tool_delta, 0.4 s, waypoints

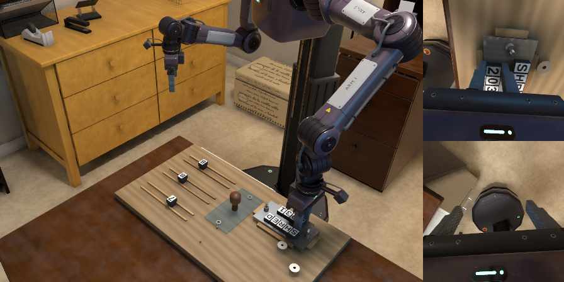R -140 764 1405, 0 100 0, -1 0 100, 110. L 249 845 774, 0 100 0, -69 0 -72, 25. Base. Camera 1656, 0 60 80, 100 -1 0

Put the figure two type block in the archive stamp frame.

R500500500500500498500 L500500500500500499515 B500501500
